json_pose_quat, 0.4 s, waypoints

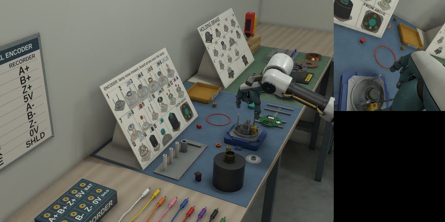R 493 -449 120, 0 -3 -100, 86 -51 2, 52, tips 15 2 124, 15 95 126, 6 43 74, -10 40 66, -21 39 59. Base. Camera 150 844 797, 40 -79 -46, -89 -46 0
{"arm": {"position": [0.493, -0.449, 0.120], "rotation": [0.014, 0.868, 0.496, -0.007], "gripper": 0.052, "thumb": [0.015, 0.002, 0.124], "index": [0.015, 0.095, 0.126], "middle": [0.006, 0.043, 0.074], "ring": [-0.010, 0.040, 0.066], "little": [-0.021, 0.039, 0.059]}, "base": [0.000, 0.000, 0.000]}

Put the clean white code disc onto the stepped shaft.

{"arm": {"position": [0.485, -0.436, 0.124], "rotation": [0.013, 0.846, 0.533, -0.007], "gripper": 0.028, "thumb": [0.016, 0.019, 0.107], "index": [0.016, 0.076, 0.108]}}
